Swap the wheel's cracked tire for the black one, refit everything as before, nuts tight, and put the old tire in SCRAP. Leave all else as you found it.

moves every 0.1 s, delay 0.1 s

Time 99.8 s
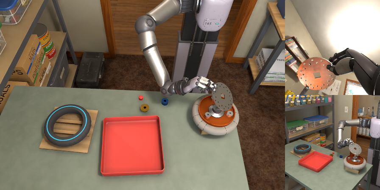C554 R569684392591507460506400497000t512535603i520545605m502545605r492536547e501663461

R475484515501502504500
R468495518502502505500
R460509522502502505500
R455520525503503506500
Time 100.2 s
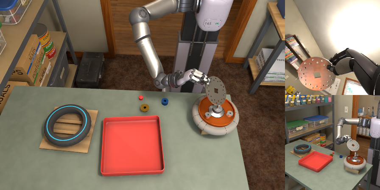C554 R561680396590512458511401495000t511535603i518545605m502545605r492536547e494658468

R451533527503503507500
R450541528504504508500
R451549527504504508500t501514494i499488494m502489493
R454554526504504508500
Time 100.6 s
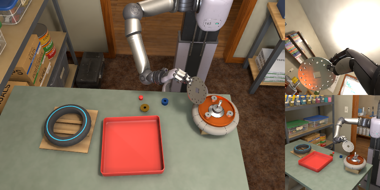C554 R545690404587520455518402491000t511535603i518545605m502544605r492536547e487659478

R460556523504503508500
R467555519504503508500
R477551514503503507500
R485543509503502505500
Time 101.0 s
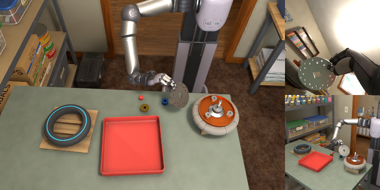C554 R532708411583530453526405486000t511534603i517545605m502544605r492536547e485664483

R493529505
R497515503501501502500
hold
R501501501
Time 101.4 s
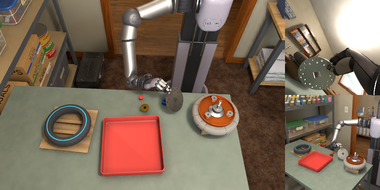C554 R529718412581534452529406483000t511534603i517545605m502544605r492536547e486668481

hold
hold
R501506501499499500500
R500513502498498501500t500514494i500489495
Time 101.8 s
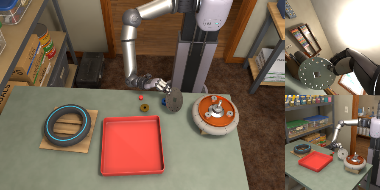C554 R529718412581534452530406483000t511534603i517545605m502544605r492536547e486668481

R498518503498498503500
R495518504500498504500
R493517506502499506500e503504494
R491515508504500507500
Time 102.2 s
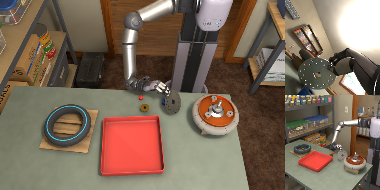C554 R528724413581536453533407485000t510534603i520544605m502544605r492536547e488671478

R490515508505500509500
R490514508505500510500
R490515507505500510500
R491516507505501510500t501516494i498491497
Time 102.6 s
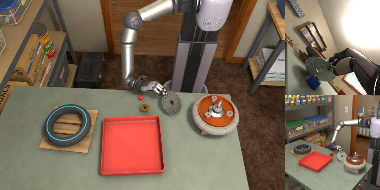C554 R524729416577546456541411480000t510533603i519543604m502544604r492536547e487670478

R493517506505501510500
R494517505505501509500t501513496i499494498m502492496
R496513504504500507500t500505498i500499499m501498499
Rt500501499i500502499m499502500
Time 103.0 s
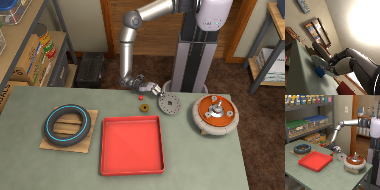C554 R522735417571556458550417475000t511531604i519542605m504542604r492536547e487669479

R500503501t499500499i500503500m498503501
Rt499499499i500504500m499504500
Rt500498499i500504500m499504500
hold
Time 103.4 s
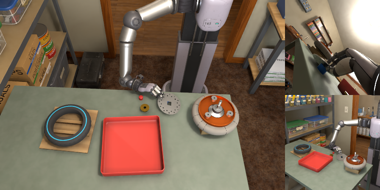C554 R521736418570558459552419474004t510529604i520546604m503546604r492536547e487669479

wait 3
R501500501
hold
hold
Rt501500501i500502501m501503501r500499503
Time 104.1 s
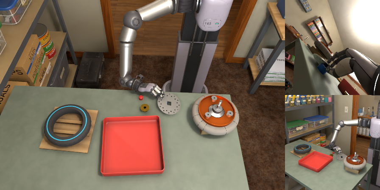C554 R521737418570558459552419474008t511528603i519548604m502548604r492536547e487669479

Rt501499501i500503501r500499504
Ri500503501m502503501r500499504
Rt501499501m502502501r500499505
R500499501i500502500r500499504
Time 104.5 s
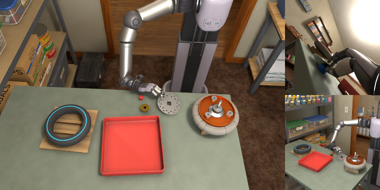C554 R521737418570558459552419474012t511527604i519551605m503551605r492535551e487670479

R495497504m501501500r500499504
R489494507t501500500m501501500
R485491510
R485486511t501496500i500504500m500504500
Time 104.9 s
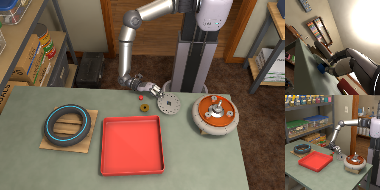C554 R519736419570558459552419474014t512526605i520553605m505552605r492534555e486669480

R488477509t500492500i500507500m500508500
R491469507
R495462505
R498461503
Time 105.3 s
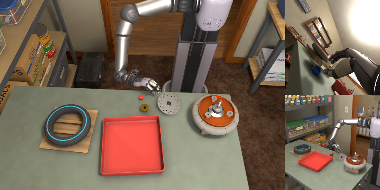C554 R515729421570558459552419474027t512519605i520559605m505560605r492534555e484666486

R501470502
hold
hold
hold
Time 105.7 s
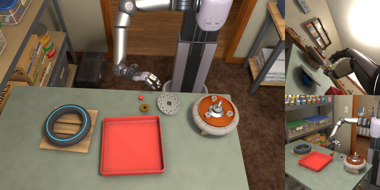C554 R514720422570558459552419474029t512518605i520560605m505560605r492534555e481662494

hold
R501499500
hold
R501499500501499500500
R503499500502498500500
R505498500504496500500
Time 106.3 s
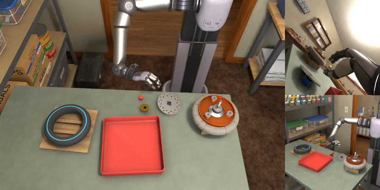C554 R514720422570558459552419474029t512518605i520560605m505560605r492534555e481661494

R509498501507494500500
R511497501511492500500
R514497502514490500500e504495488
R516497502518488501500e505494487
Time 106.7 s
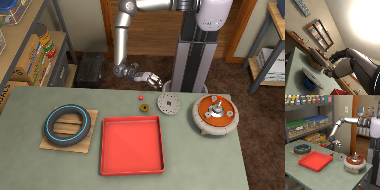C554 R517720422573561469554421471029t512518605i520560605m505560605r492534555e481660492

R518496503521487502500e506492486
R519496503524486504500e507492483
R520495503527486505500e509489481
R520495503530485508500e510490480
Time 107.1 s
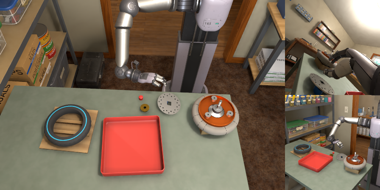C554 R522719424574567494560430462029t512518605i520560605m505560605r492534555e483658487

R520496503533486511500e512489478
R520496503536487514500e513490477
R519496502538489518500e516487475
R518495501539491522500e518486474
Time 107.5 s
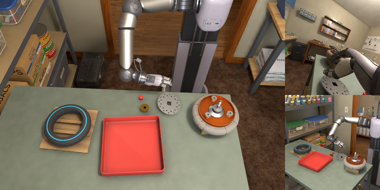C554 R528718426564571530574454451029t512518605i520560605m505560605r492534555e487654481

R517495499539494526500e520486473
R517495497538497531500e521486475
R517495494536500535500e523486475
R516495492534504538500e525486475
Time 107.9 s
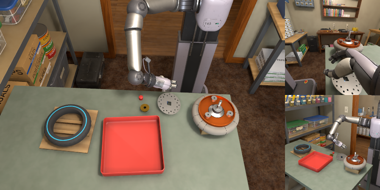C554 R532717427541566564585499447029t512518605i520560605m505560605r492534555e493650473

R516495488530509541500e527485475
R516496485526513544500e529486475
R517496482521516546500e530486477
R518496479516519547500e531488478
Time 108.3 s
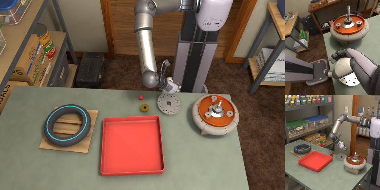C554 R536715424519555581568552449029t512518605i520560605m505560605r492534555e501645465

R518495476510522547500e532487480
R519495474505525547500e533488482
R520494472499527545500e534488483
R521493469493528543500e534489485
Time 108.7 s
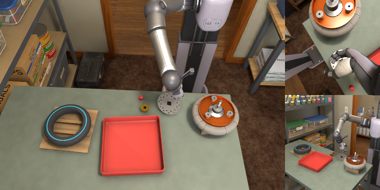C554 R541714416511553584520582446029t512518605i520560605m505560605r492534555e511641458

R522492467487528540500e534490487
R522491466483528536500e533491489
R523489466479528532500e532491490
R524487466476527528500e532491492
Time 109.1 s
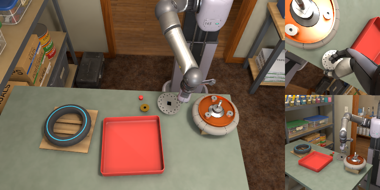C554 R548712405509567573468572438029t512518605i520560605m505560605r492534555e522638453

R525486467474526525500e531493493
R526485469473524521500e529495494
R526484470473522517500e527496495
R526483473473519513500e525496496
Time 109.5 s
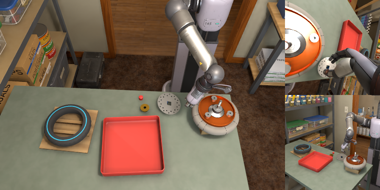C554 R555709394506587550435541436029t512518605i520560605m505560605r492534555e532636451

R525483475474517510500e524496497
R524484478475515508500e521497498
R523485481477513506500e519498499
R520486485480511504500e516498499
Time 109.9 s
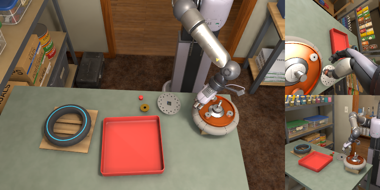C554 R563704385502597523420515442029t512518605i520560605m505560605r492534555e540635450

R518488488483509503500e513499500
R514489491486507502500
R511492493490505501500
R507495496493503501500
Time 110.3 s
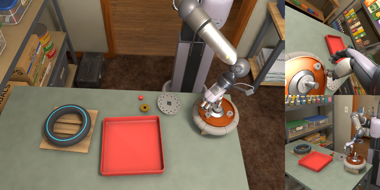C554 R568701380500600505414502449029t512518605i520560605m505560605r492534555e544634450

R504497498
hold
hold
hold
R501508501
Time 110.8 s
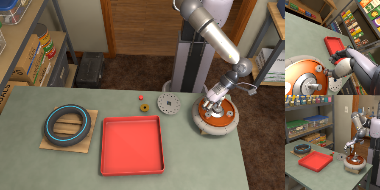C554 R569700379500600500413500450029t512518605i520560605m505560605r492534555e546634450

R501517501
R501521501
R501519501
R500514501
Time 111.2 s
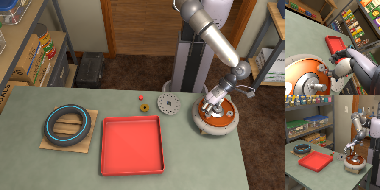C554 R569705379500600500413500450029t512518605i520560605m505560605r492534555e547636449

R500510502
R500506501
R501504501
hold
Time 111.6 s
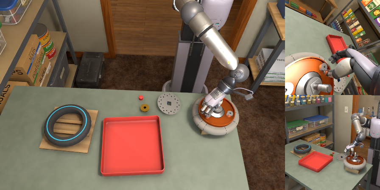C554 R569708379500600500413500450029t512518605i520560605m505560605r492534555e547637448

hold
hold
R500499501
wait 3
R501511501e497509497
R501522502t500505500i500497500m500496500e498514495
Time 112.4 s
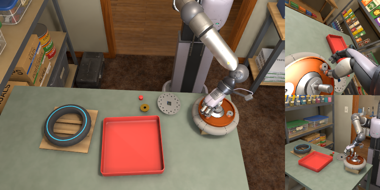C554 R569709379500600500413500450029t512518605i520560605m505560605r492534555e547638448

R501523502t500506500i500496500m500495500e500512496
Rt500506500m500495500
Rt500502500i500496500m500495500
Rt501505499i500499500m500498499
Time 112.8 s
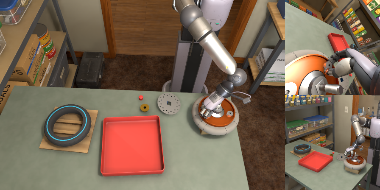C554 R569714379500600500413500450021t512522605i520556605m505556605r492534555e547641447

Rt502517495i499494499m500493497r500500498
Rt503527489i499489496m500488494
Rt503529487i498486495m499486494r500500497
Rt502529487i498485495m499485494
